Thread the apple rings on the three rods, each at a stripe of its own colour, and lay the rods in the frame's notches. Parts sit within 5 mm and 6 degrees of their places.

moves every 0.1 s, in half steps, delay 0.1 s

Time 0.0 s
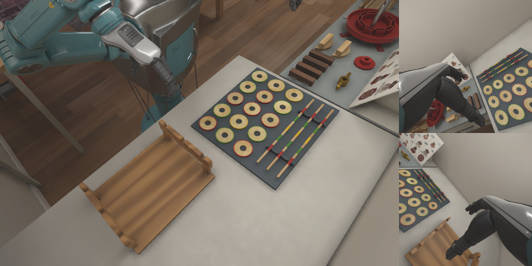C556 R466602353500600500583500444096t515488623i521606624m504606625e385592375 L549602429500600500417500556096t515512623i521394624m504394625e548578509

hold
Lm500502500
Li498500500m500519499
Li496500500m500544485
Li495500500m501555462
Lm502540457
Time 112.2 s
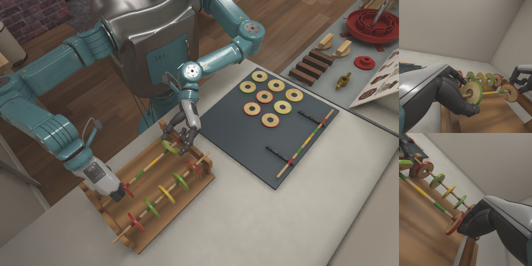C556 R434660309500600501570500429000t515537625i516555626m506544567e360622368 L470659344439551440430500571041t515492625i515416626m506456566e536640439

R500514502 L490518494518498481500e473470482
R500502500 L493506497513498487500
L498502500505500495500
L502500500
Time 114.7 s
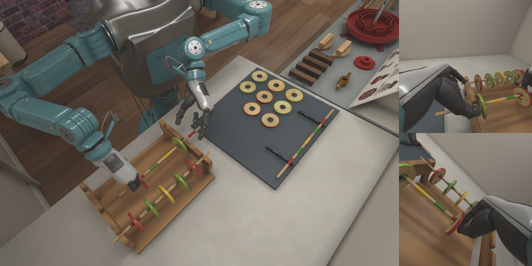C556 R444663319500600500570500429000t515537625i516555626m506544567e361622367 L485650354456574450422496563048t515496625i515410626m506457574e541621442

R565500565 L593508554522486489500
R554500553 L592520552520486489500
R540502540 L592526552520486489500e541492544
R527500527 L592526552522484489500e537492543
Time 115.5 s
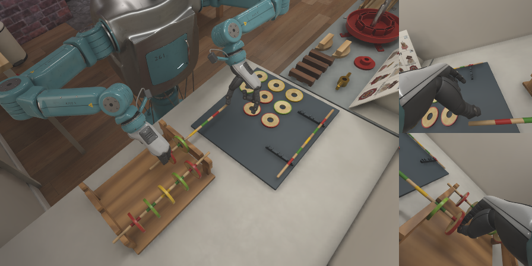C556 R462663336500600500570500429000t515537625i516555626m506544567e371618362 L526657378478592468410493543048t515496625i515410626m506457574e559617462

R495500497 L591526553522484489500
R492502492 L591526553522484489500
R486500485 L592526552520486489500
R476500479 L592526552520486489500e517502539
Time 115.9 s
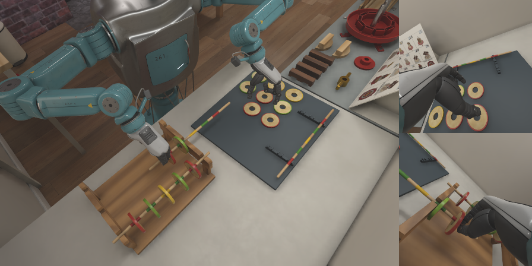C556 R461663336500600500570500429000t515537625i516555626m506544567e371619362 L546663390488597480405494531048t515496625i515410626m506457574e565618471

R463500466 L592528552520486489500e515500536
R452500454 L590528551520486489500e515504536
R440500438 L585534548516488490500e515514536
R430498430 L576538542511492493500e513514536
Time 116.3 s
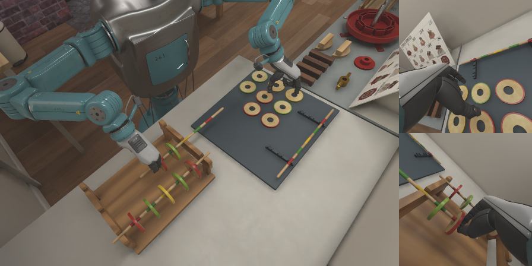C556 R454663329500600501570500429000t515537625i516555626m506544567e366620364 L566669402496600494402498521048t515496625i515410626m506457574e569619479

R428500431 L559536533507496496500
R433500436498500500500 L543528525503496497500
R446500447 L524516513
R460500462
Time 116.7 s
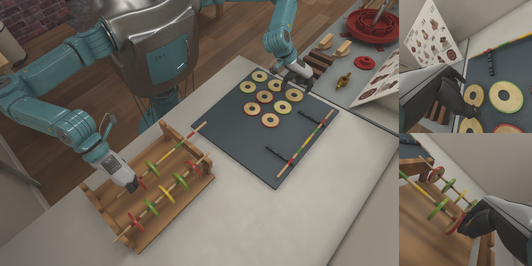C556 R439663314500600500570500429000t515537625i516555626m506544567e360622368 L579676410500600500401500516048t515496625i515410626m506457574e571622485

R479500480
hold
hold
hold
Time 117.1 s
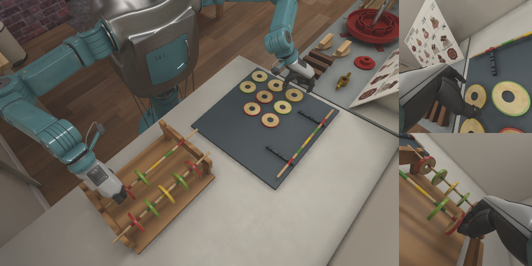C556 R434663309500600500570500429000t515537625i516555626m506544567e359623369 L580677410500600500401500516048t515496625i515410626m506457574e571622486

hold
L498512500t500503500i500497500
L498524500
L500528500
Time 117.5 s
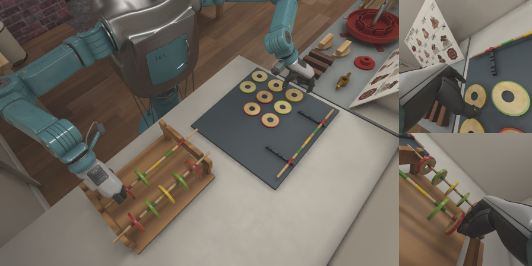C556 R434663309500600500570500429000t515537625i516555626m506544567e359623369 L580678410500600500401500516049t515497625i515410626m506457574e571622486

L500524500
L500516500
hold
hold
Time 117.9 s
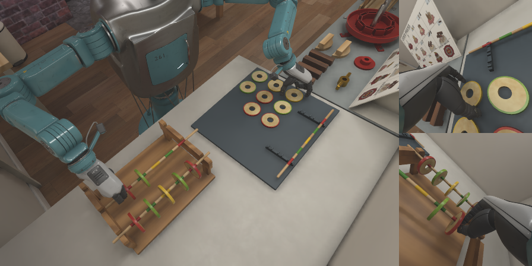C556 R434663309500600500570500429000t515537625i516555626m506544567e359623369 L580683410500600500401500516052t515499625i515408626m506457574e571625486

Lt501498500i501502500
Lt501496500i501503500m500500497
Lt500495500i500504500
L498496500t500495500i500504500m500500497
L493480497498502500500t500495500i500505500m500500497
L482464492493506504500t500496500i500504500m500500497
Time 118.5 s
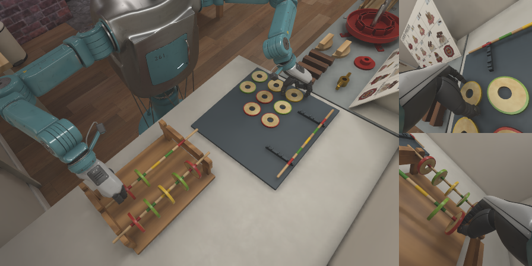C556 R434663309500600500570500429000t515537625i516555626m506544567e359623369 L580683410500600500401500516045t515495625i515412626m506457571e571625486

L456454480478512511500t500496500i500504500m500500497e505484519
L429454470467518518500t500498500m500500505e506490527
L409458462462520521500t500497500i500504500e505500521
L397466457460520522500t500497500i500504500e502506510
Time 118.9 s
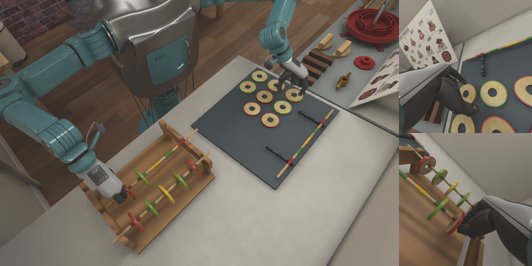C556 R434663309500600500570500429000t515537625i516555626m506544567e359623369 L570674406493599486403496524038t515490625i515417626m506457569e572622489

L399478454462520521500t500497500e499512496
L435490470478512513500t500501500i500501500
Lt500496499i500505499m500500499
Lt500498500i500501500m500500501
